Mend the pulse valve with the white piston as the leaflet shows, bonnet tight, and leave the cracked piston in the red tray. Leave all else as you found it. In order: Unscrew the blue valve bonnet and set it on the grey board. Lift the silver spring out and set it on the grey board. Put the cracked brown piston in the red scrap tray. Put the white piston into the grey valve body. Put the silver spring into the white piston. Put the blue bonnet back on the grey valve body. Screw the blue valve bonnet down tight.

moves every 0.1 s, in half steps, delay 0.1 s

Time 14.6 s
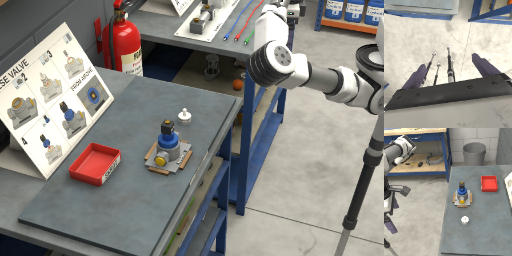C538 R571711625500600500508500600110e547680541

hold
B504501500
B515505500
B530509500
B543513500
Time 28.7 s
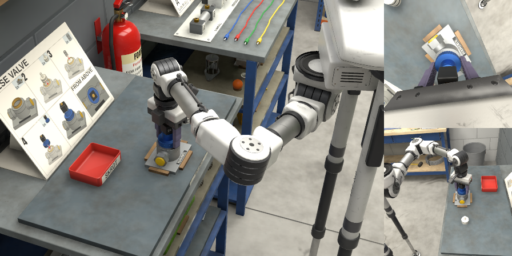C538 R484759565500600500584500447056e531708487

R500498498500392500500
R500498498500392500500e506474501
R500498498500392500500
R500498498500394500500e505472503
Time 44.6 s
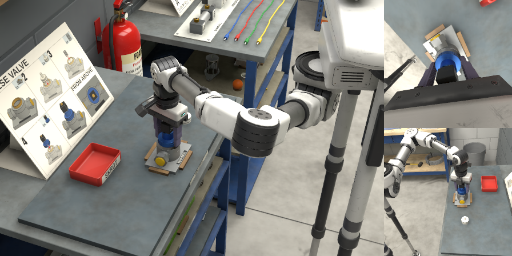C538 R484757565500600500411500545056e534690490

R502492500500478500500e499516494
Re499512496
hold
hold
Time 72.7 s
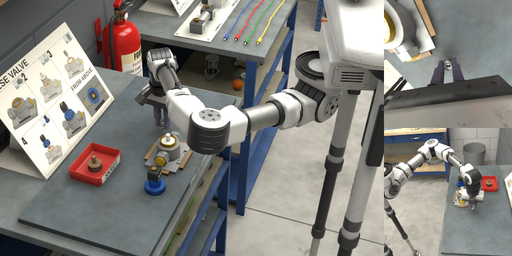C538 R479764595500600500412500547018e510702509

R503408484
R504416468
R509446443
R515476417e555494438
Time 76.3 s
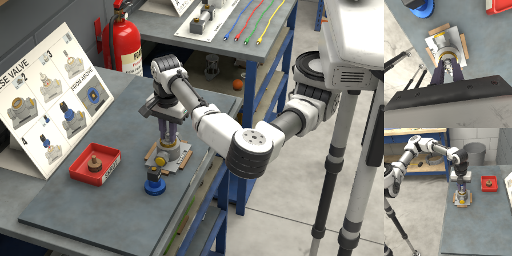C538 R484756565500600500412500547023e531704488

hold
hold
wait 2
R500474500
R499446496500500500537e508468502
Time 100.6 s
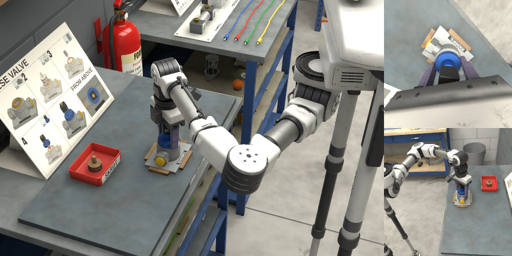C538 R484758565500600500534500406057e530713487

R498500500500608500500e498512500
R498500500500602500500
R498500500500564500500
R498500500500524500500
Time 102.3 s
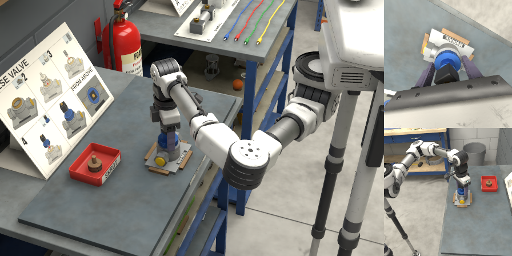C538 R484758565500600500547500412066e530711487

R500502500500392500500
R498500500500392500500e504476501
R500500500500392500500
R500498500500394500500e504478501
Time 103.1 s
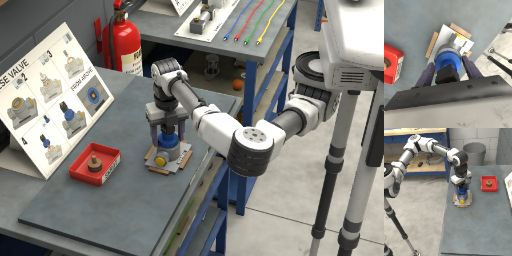C538 R484759565500600500586500552066e532701488

R500500500500392500500
R500498500502394500500e505474505
R500500500502394500500
R500500500500392498500e505470507
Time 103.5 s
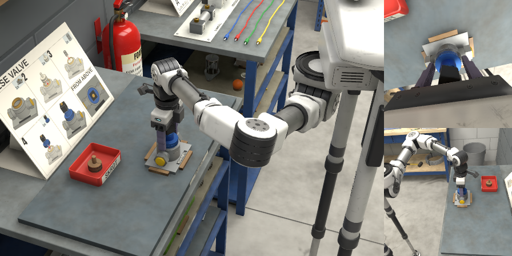C538 R484759565499600500521500598066e533695488

R500500500500392498500
R500498500500392500500e507466507
R500500500500392500500e502494500
R500500500500400500500
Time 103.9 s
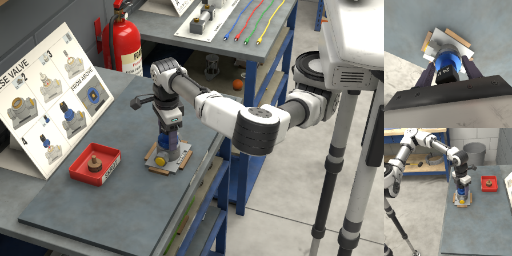C538 R484758565500600500443500582066e534690490

R500500500500438500500
R500500500
hold
R500500500500500500478
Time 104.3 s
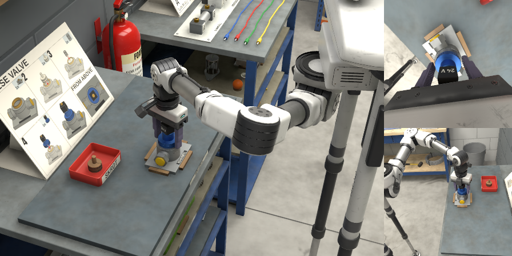C538 R484759565500600500423500564066e534690490

hold
hold
hold
R500500500500508500500
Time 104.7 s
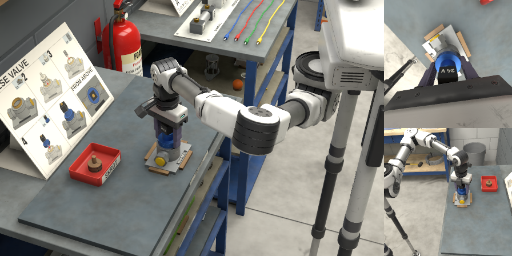C538 R484759565500600500423500563056e534690490

R500500500500542500500
R500500500500580500500
R500500500500598500500
R500500500500600500500e495526495
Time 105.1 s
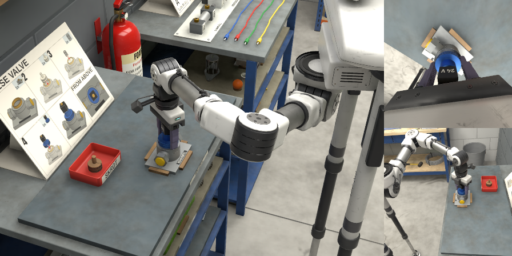C538 R484759565500600500463500593056e533695489

R500500500500600500500
R500500500500600500500e497526493
R500500500500602500500
R500500498500602500500e496522497
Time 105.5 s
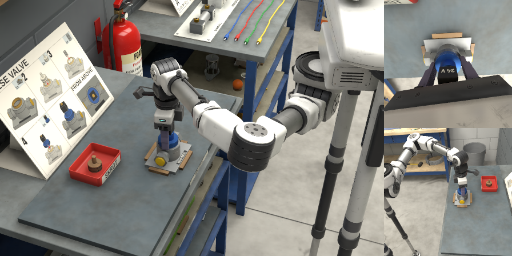C538 R484759565500600500537500593056e532701488

R500500498500600500500
R500500498500600500500e499520496
R500500498500600500500
R500500498500600500500e498518498
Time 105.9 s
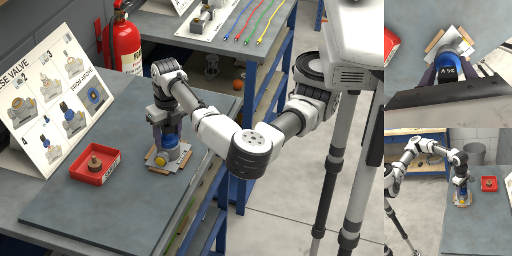C538 R484759565500600500591500541056e531706488

R500500498500600500500
R500500498500600500500
R498500498500600500500e498520498
R498500498500602500500
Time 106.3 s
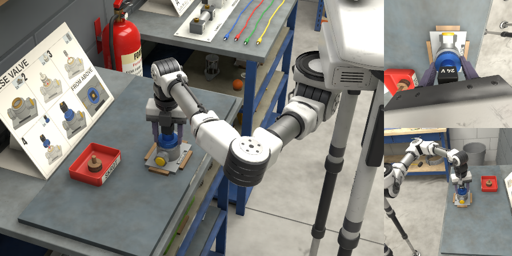C538 R484759565500600500595500467056e530710487

R498500498500602500500e498516500
R498500498500600500500
R498500498500600500500e498512502
R498500498500596500500
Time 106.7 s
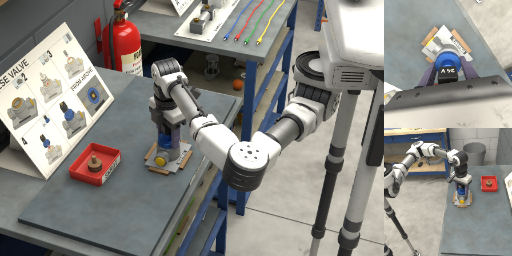C538 R484759565500600500546500411056e530714488

R498500500500582500500e498510502
R498500500500562500500
R498500500500542500500
R498500500500528500500
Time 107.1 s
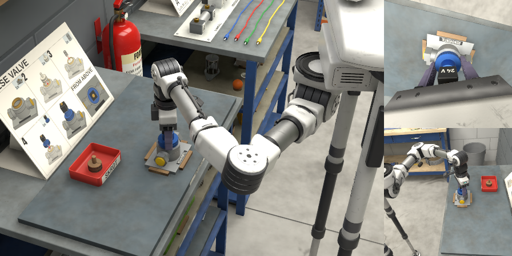C538 R484759565500600500499500400056e529716488

R498500500500522500500
R498500500500520500500e500496500
R498500500500516500500
R498500500500512500500e502486498
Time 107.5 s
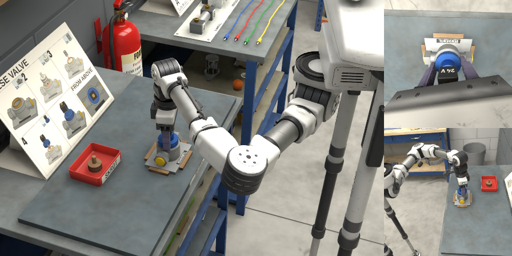C538 R484759565500600500486500401056e529716488

R498500500500508500500e505480497
R498500500500508500500e505480497
R498500500500508500500e502488498
R498500500500508500500e502488498
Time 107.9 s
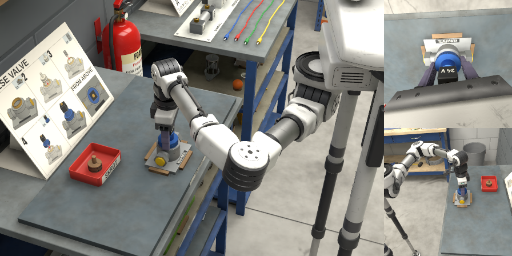C538 R484759565500600500481500402056e530713487

R498500500500508500500e502490498
R500500500500500500500e500500500
Re500508498
hold
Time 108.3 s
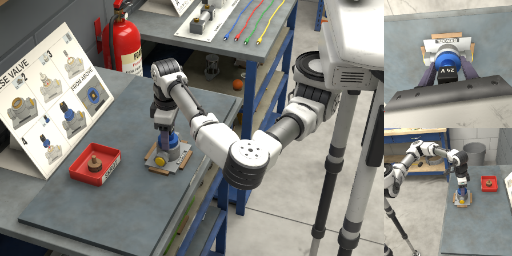C538 R484759565500600500480500402056e530712487

hold
hold
R500500500500498500518
hold
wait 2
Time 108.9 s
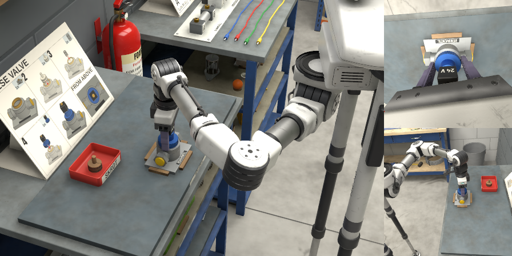C538 R484759565500600500480500402074e530712487

R500498500
R500476500
R500448500
R500422500e505438505
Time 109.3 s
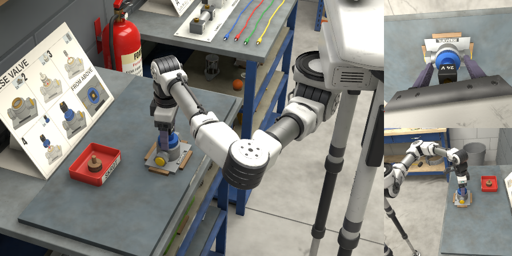C538 R484753565500600500481500402074e530710488

R502406500e513408509
R511400498e515422509
R524404495e520448500
R547424487e533466488
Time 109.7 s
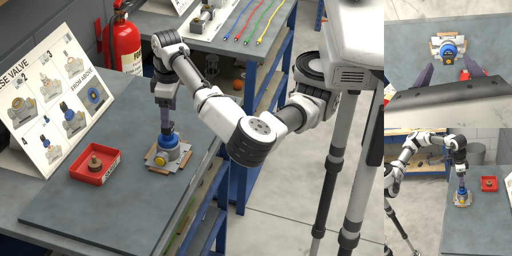C538 R486732564500600500481500402074e533694489

R569446481e545478478
R567468481e546488477
R550482486e542482482
R528494493e528482491
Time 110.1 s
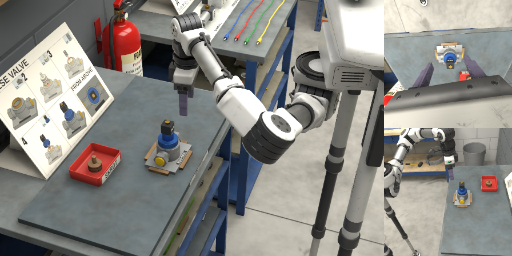C538 R500724561499600500481500402074e543690485

hold
hold
R498500500
hold
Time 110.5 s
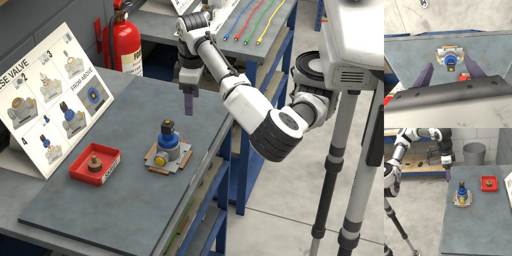C538 R501724561500600500481500402074e544688484

hold
hold
R498500500
hold
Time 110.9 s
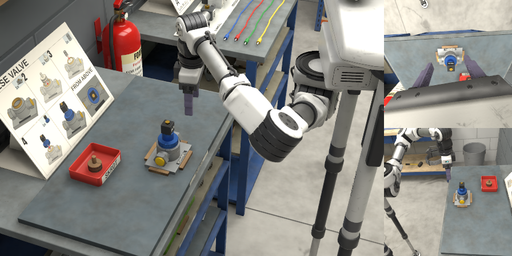C538 R501724560500600500481500402074e544689484

hold
hold
hold
hold
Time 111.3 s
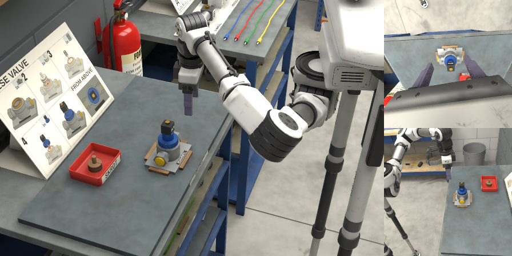C538 R501724560500600500481500402074e544689484

done
